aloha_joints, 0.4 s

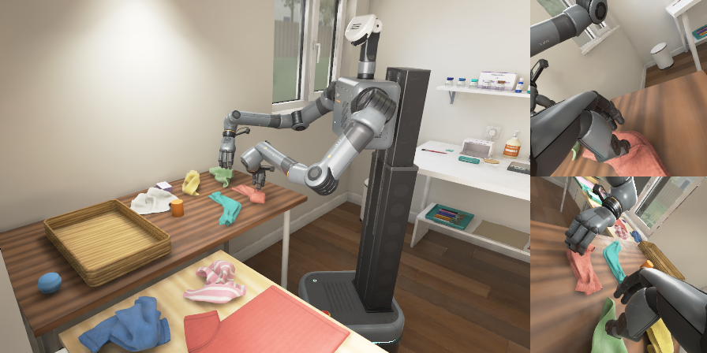R joints 28 46 -18 83 84 -80 -62, 584 -282 841, 0 1 -100, 22 98 1, 40, tips 17 18 124, 26 76 124, 6 75 125, -15 75 121. L joints 33 19 -53 94 71 -62 -48, 441 -118 792, -3 -17 -99, 21 96 -17, 28, tips 17 -24 124, 26 -69 125, 6 -69 125, -15 -69 121. Torso joints 661. Base. Camera 510 1284 1378, -6 -93 -36, -100 6 2
[0.584, 0.340, -0.921, 1.644, 1.239, -1.084, -0.834, 0.29, 0.017, -0.024, 0.124, 0.026, -0.069, 0.125, 0.006, -0.069, 0.125, -0.015, -0.069, 0.121, 0.487, 0.795, -0.318, 1.442, 1.464, -1.399, -1.088, 0.42, 0.017, 0.018, 0.124, 0.026, 0.076, 0.124, 0.006, 0.075, 0.125, -0.015, 0.075, 0.121, 0.661, 0.000, 0.000, 0.000]

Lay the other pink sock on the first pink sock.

[0.562, 0.372, -0.867, 1.685, 1.312, -1.093, -0.871, 0.35, 0.017, -0.022, 0.124, 0.025, -0.072, 0.125, 0.006, -0.072, 0.125, -0.015, -0.073, 0.121, 0.487, 0.794, -0.318, 1.441, 1.465, -1.399, -1.089, 0.42, 0.017, 0.018, 0.124, 0.026, 0.076, 0.124, 0.006, 0.075, 0.125, -0.015, 0.076, 0.121, 0.661, 0.000, 0.000, 0.000]
